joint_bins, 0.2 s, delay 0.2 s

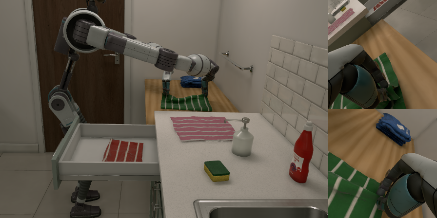R joints 92 21 -87 55 106 -51 -53, 884 -18 874, 5 -2 -100, 26 97 0, 0, tips 22 51 150, 30 70 153, 6 71 153. L joints 87 44 -87 101 102 -56 -59, 606 56 873, 3 -1 -100, 25 97 -1, 0, tips 21 -51 151, 29 -68 153, 6 -70 153. Torso joints 509. Base. Camera 31 -2035 1503, 25 91 -33, 97 -25 5

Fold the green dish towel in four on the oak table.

128 128 128 128 128 128 128 0 128 128 128 128 128 128 128 128 128 127 128 128 128 128 128 128 0 128 128 128 128 128 128 128 128 128 128 128 128 128
